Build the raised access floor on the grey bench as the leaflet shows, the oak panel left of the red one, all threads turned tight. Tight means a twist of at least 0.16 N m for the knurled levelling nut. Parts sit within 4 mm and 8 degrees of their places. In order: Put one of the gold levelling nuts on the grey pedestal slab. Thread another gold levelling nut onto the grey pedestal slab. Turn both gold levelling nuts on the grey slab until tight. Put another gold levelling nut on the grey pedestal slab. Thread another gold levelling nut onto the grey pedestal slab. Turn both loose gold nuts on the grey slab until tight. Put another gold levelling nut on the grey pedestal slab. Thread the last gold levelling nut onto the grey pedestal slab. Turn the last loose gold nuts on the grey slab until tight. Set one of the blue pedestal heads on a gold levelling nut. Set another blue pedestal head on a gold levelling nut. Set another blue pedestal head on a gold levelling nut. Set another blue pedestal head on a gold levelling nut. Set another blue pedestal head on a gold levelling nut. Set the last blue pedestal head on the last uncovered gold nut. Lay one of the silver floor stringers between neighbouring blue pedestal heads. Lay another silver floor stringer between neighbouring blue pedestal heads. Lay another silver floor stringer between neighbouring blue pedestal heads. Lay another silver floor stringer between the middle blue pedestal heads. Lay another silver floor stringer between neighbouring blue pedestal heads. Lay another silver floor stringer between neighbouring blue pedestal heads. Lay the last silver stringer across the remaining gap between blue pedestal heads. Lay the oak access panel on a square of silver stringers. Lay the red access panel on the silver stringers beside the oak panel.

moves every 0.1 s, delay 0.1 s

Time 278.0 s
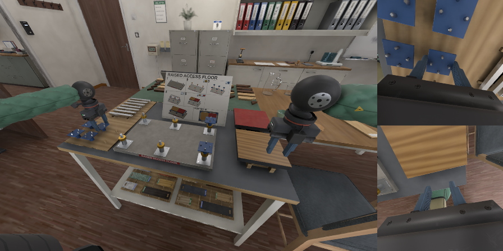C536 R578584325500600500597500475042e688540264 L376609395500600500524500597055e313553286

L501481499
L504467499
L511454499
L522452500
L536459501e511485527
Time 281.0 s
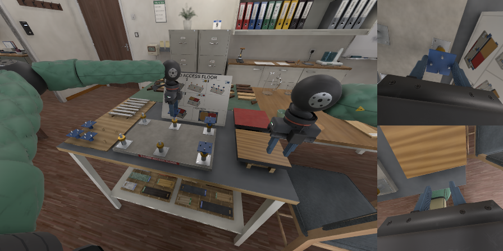C536 R577584324500600500597500475042e687540263 L481588400500600500524500597055e364528352

L498499499
hold
hold
L499498499
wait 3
L500500499
L500502499
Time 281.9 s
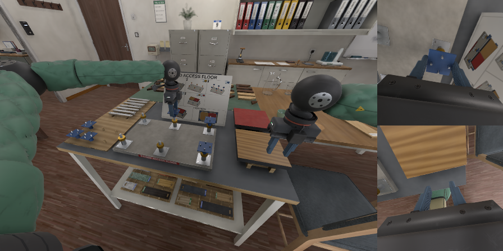C536 R577584324500600500597500475042e687540264 L480588400500600500524500597055e363528352

L499503499
L499504499
L500504499
L500504499
L500504499
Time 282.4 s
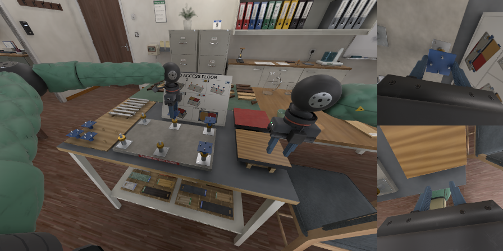C536 R577584324500600500597500475042e687540264 L480591400500600500524500597055e363529352

L499504498
L499504499
L499503499
L500502499
hold
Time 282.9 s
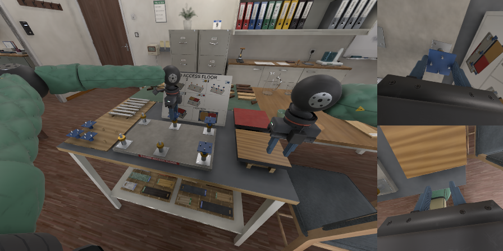C536 R577584324500600500597500475042e687540264 L480594400500600500524500597055e363531352

hold
hold
L499499499501500500513
hold
hold
hold
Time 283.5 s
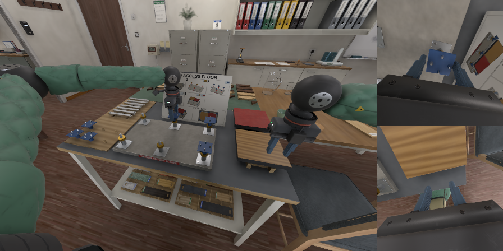C536 R577584324500600500597500475042e687540264 L480594400500600501524499597068e363531352

L500491499
L500479499
L490472497e496491495
L471474492e481494484
L455481489e467501474
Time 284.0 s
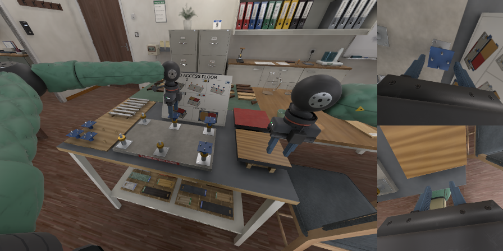C536 R577584324500600500597500475042e687540263 L479588400500600501524499597068e362529351

L447489487e464506470
L446495487499500500500
L446497487
L446498487
L446499486e467514463
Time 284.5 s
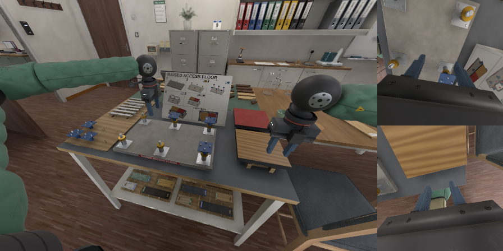C536 R577584325500600500597500475042e687540264 L453582394500600500524500597068e342532333

L447498486e469513462
L448498487e472512462
L446499487
L447499487
L447498486500501500500
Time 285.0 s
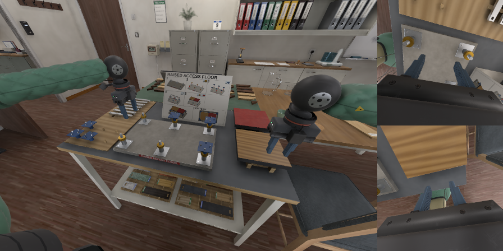C536 R577584325500600500597500475042e687540264 L424582387500600500524500597068e324540311

L448498486
L448499487
L448500487
L449504487
L448509487
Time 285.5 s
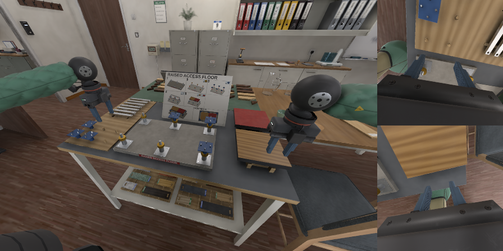C536 R578584325500600500597500475042e687540264 L396583381501600500525499597068e314550288

L452517488
L459526489
L469532491e496512476
L482532495e498509486
L494529498e499505495
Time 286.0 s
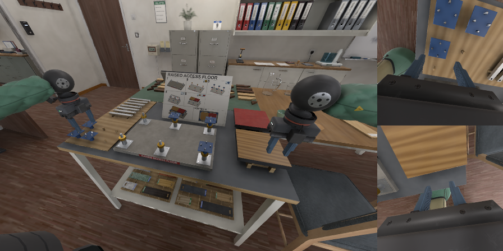C536 R578584325500600500597500475042e688540264 L372594376501600500524500597068e309558268

L499527499
L500524498
L501516498
L501508499
hold
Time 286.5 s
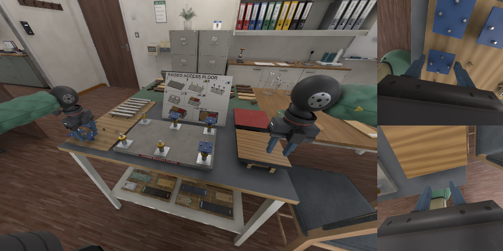C536 R578584325500600500597500475042e688540264 L371608375500600500525500597068e308559265

hold
hold
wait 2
L502498499
hold
hold
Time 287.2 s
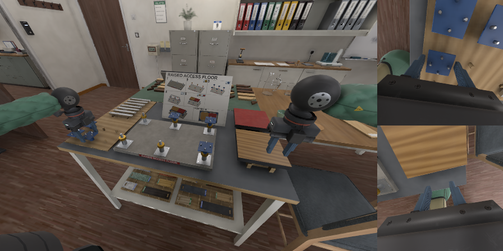C536 R578584325500600500597500475042e688540264 L371609375500600500524500597068e308559266

hold
L501497499500500500477
hold
L501498499
hold
L501492498
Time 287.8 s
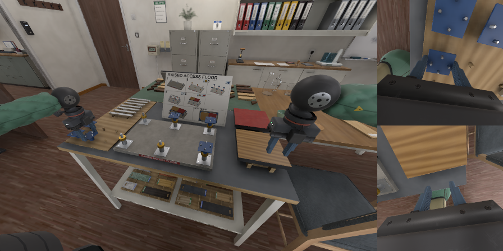C536 R578584325500600500597500475042e688540264 L371609375500600500524500597055e308559266

L500481498
L504467498
L510455497
L521453495
L533460492
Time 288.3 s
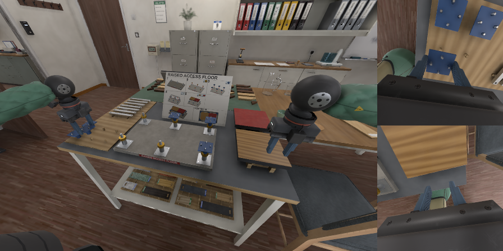C536 R578584325500600500597500475042e688540264 L374594375500600501524499597055e309558267

L543471490
L549481488
L552488487
L551493487
L552496486
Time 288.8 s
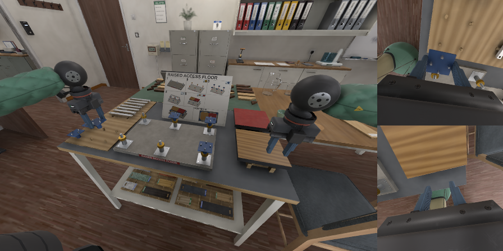C536 R578584325500600500597500475042e687540264 L398583369500600500524500597055e311553279

L552498486e513484535
L554498486500500500500e515481539
L553498487
L552499487
L553498487
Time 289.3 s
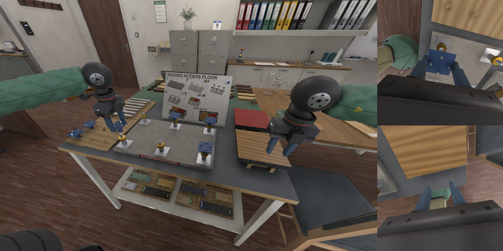C536 R578584325500600500597500475042e687540264 L425583362500600500524500597055e317545296

L552498487e526479545
L554499486e530476547
L552500487
L552501487
L549504487
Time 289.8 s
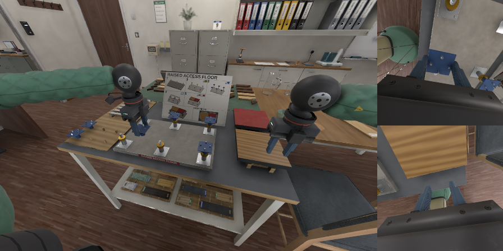C536 R577584325500600500597500475042e687540264 L453584356500600500524500597055e330535319

L542506489
L529507492e526491527
L515506496
L504503498
hold
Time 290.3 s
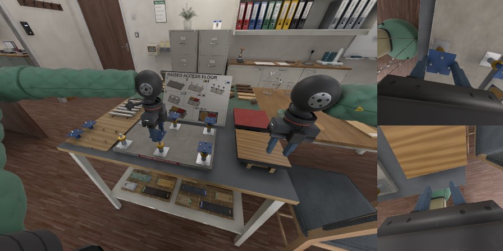C536 R577584325500600500597500475042e687540264 L468588352500600500524500597055e343529335

hold
hold
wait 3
L499499499
hold
hold
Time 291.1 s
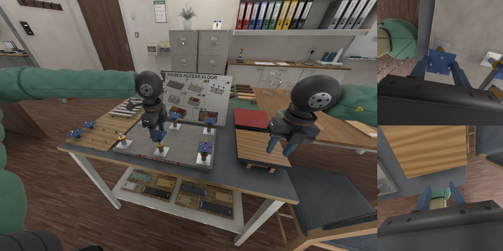C536 R577584325500600500597500475042e687540264 L468588352500600500524500597055e344530335

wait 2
L501499499
L501501499
L501503499
L500504499
L500504499
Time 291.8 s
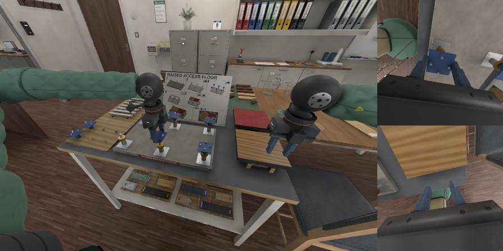C536 R577584325500600500597500475042e687540264 L469589352500600500524500597055e344530335

L500504499
L500504499
L500504499
L500504499
L500504499
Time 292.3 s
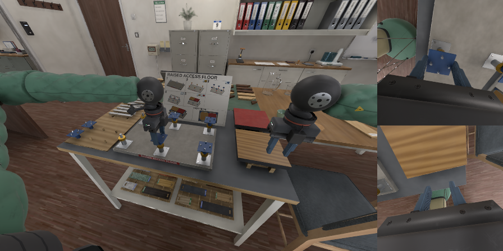C536 R577584325500600500597500475042e687540264 L469593352500600500524500597055e344531336

L500503499
L500502499
hold
hold
L500500499499500500513
hold
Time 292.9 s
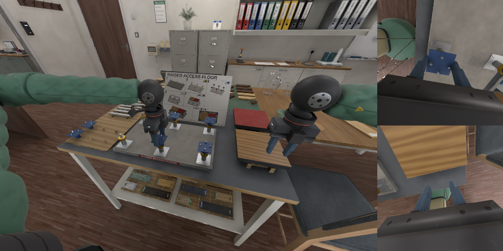C536 R577584325500600500597500475042e687540264 L469594352500600500524500597055e344532336

hold
hold
L500494499
L500483499
L494474501
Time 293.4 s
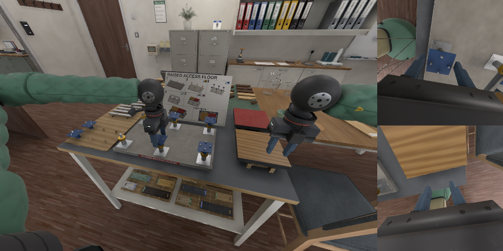C536 R577584325500600500597500475042e687540264 L469593352500600499524501597068e344532336

L478473508e485496482
L462478514e474503470
L453486518
L450493520
L449497521
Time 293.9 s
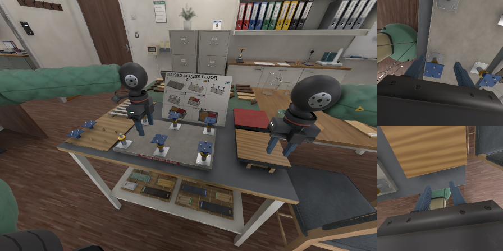C536 R577584325500600500597500475042e687540264 L452583359500600499524501597068e334533324

L450498521
L450499520e482513470
L449499520e483511470
L450499520501499501500
L451499520
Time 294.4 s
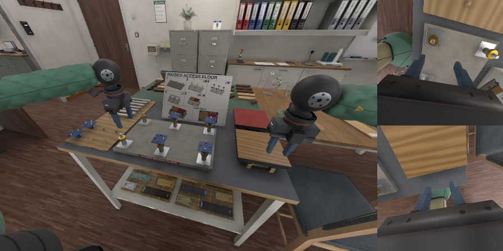C536 R577584325500600500597500475042e687540264 L425582370501600499524501597068e321541304

L451498520
L450498521
L451498520
L451498520
L450498520
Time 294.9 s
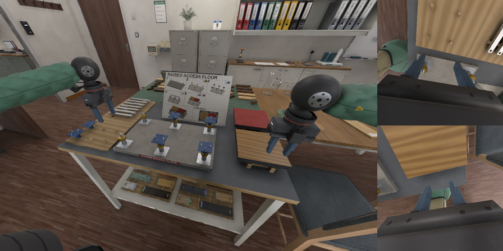C536 R578584325500600500597500475042e687540264 L399582382500600499524500597068e315548291

L450499520
L451500521
L452503521
L453507520
L453513519
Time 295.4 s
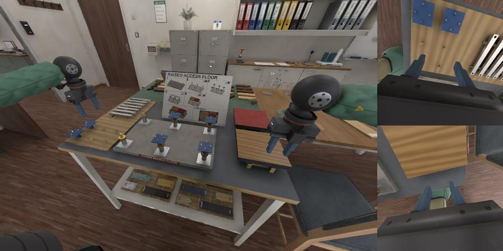C536 R578584325500600500597500475042e688540264 L372584393500600499524501597068e313551285

L458524517
L467531513
L480532508
L492530503
L499528500
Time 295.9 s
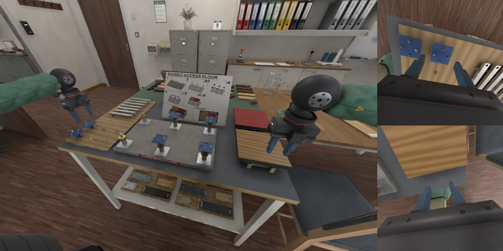C536 R578584325500600500597500475042e688540264 L355598400500600499524501597068e312553282

L501524499
L501518499
L501511499500500500500
L501504499
hold
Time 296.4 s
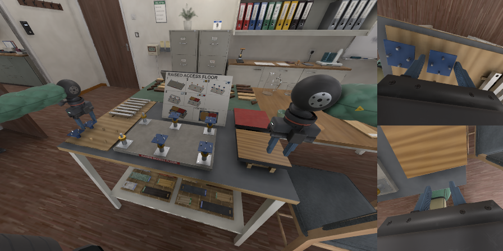C536 R578584325500600500597500475042e688540264 L354609400500600499524501597068e312554282

hold
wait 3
L502497499
hold
hold
hold
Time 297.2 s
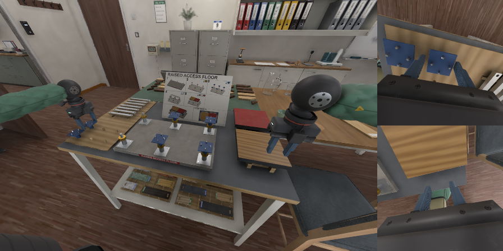C536 R578584325500600500597500475042e688540264 L355609400500600499524501597068e312554282

L500498500500500500477
hold
hold
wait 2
L501496499
L501486499
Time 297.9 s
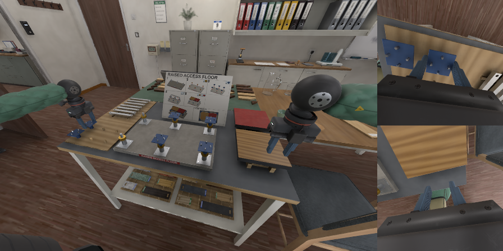C536 R578584325500600500597500475042e688540264 L355609401500600499524501597055e312554282

L502473499
L507460500
L515452501
L528455503
L540466504
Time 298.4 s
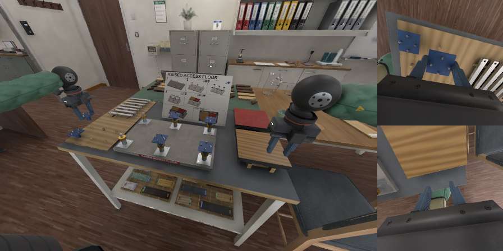C536 R578584325500600500597500475042e688540264 L359592401500600500524500597055e313553284

L549476506
L551484507
L554491507e515490535
L554494507e516489535
L554495507e517489535
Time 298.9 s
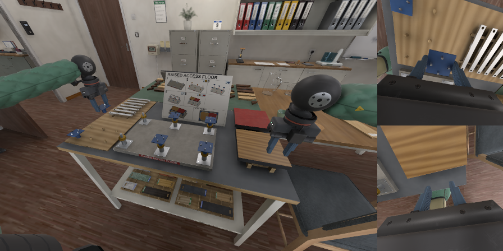C536 R578584325500600500597500475042e688540264 L385584405499600499524501597055e318549298

L554498507
L555499508
L554499508
L554500507
L553502506501500500500e526492537
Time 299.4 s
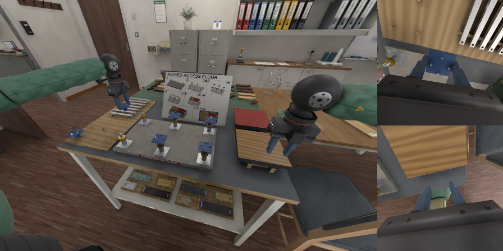C536 R577584325500600500597500475042e687540264 L416584410499600499524501597055e330544320

L545505506e524492532
L536506504
L522506502
L510505500
hold
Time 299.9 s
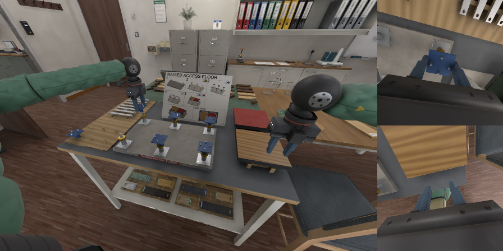C536 R577584324500600500597500475042e687540264 L432588412499600500523500597055e337542329

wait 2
L501498499
hold
L501499499500500499500
L501499499
L501501499
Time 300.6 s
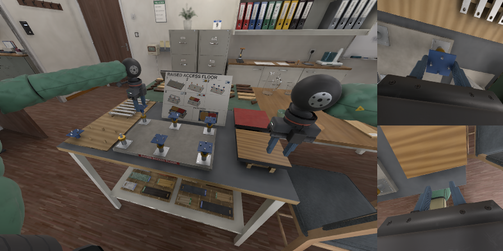C536 R577584325500600500597500475042e687540264 L432588412500600500524500597055e337542329

L501503499
L501504499
L500503498
L500504498
L501504499
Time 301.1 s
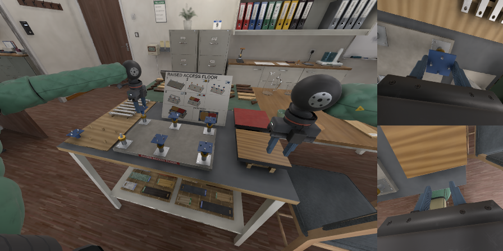C536 R577584325500600500597500475042e687540264 L432590412500600500524500597055e337543329

L501504499
L501504499
L501503499
L500501499
L500500499
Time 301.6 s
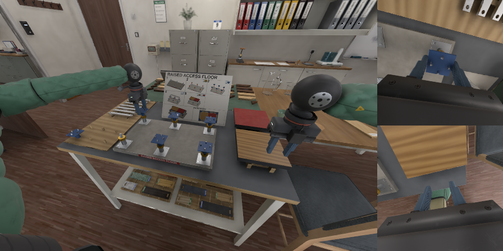C536 R577584325500600500597500475042e687540264 L432594412500600500524500597055e337544329

hold
hold
L501499499500500500513
hold
hold
hold
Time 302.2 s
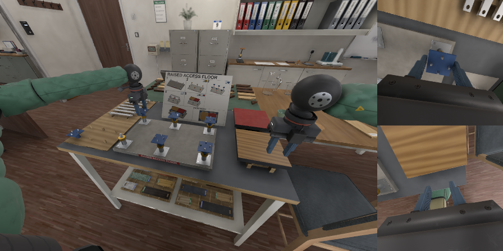C536 R577584325500600500597500475042e687540264 L432594412500600500524500597068e337544329

L501494498
L501482498
L495473497
L479472491
L463479484e481499475
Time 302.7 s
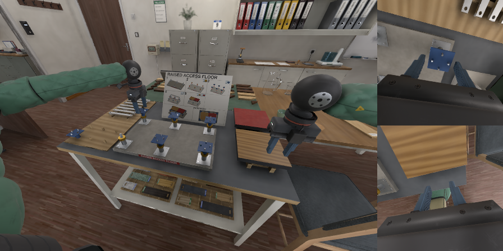C536 R577584324500600500597500475042e687540264 L431588412501600500524500597068e336543328

L453486480e477503468
L449491479e476505464
L450497479
L450498479500501501500
L450498479
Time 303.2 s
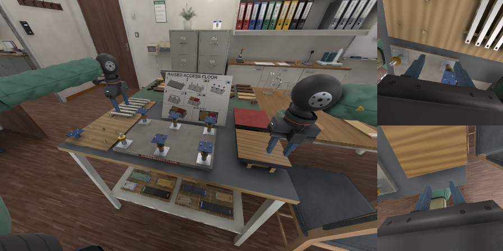C536 R577583325500600500597500475042e687540264 L405582402501600500524500597068e321546305

L450498479
L451498479
L450498479
L451500479
L450503479
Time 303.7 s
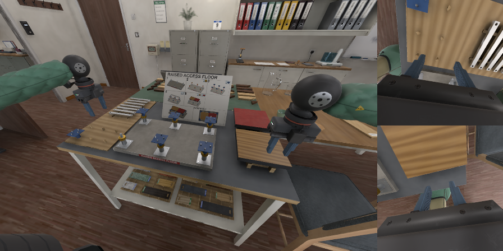C536 R578583325500600500597500475042e688540264 L381582392500600500524500597068e314551288

L452507480
L453513480
L459523482
Re499500503 L466531485e496510474
L479532491
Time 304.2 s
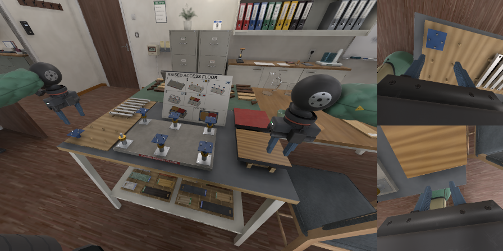C536 R578583325500600500597500475042e688540264 L356589383500600500524500597068e308555267

L492528496
L498528498
L501524498
L501518499
L500510499
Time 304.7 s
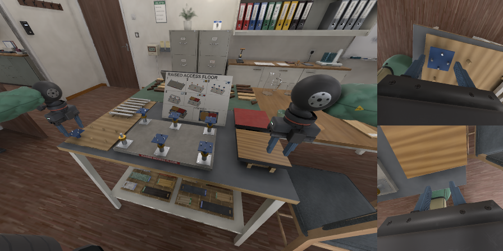C536 R578584325500600500597500475042e688540264 L350606380500600500524500597068e308557261

L500504499
hold
hold
L501498499500500500477
hold
L501498499
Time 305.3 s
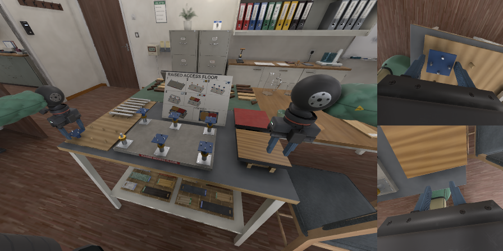C536 R578584325500600500597500475042e688540264 L350609380500600500524500597068e308557261

hold
hold
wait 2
L501490499
L501479499
L504465498
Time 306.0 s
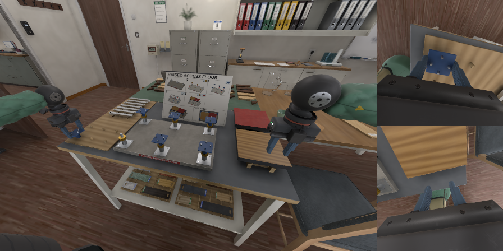C536 R578583325500600500597500475042e688540264 L350608380500600500524500597055e308557261

L510454497
L521456494e503500513
L532462492
L541471490
L545481489500500500500
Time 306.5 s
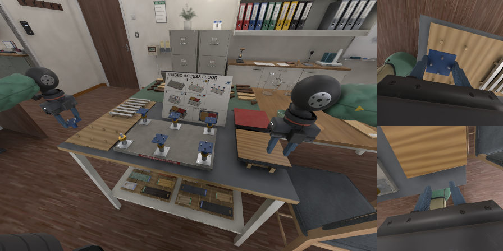C536 R578584325500600500597500475042e688540264 L358589378500600500524500597055e308557265

L548488488
L550493488
L551496488
L551497488
L551498487
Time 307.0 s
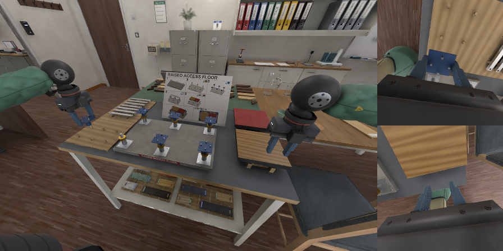C536 R578584325500600500597500475042e688540264 L383583373499600501524500597055e310554273

L550499488
L551501488
L551502487
L544504489
L537507491e511492527
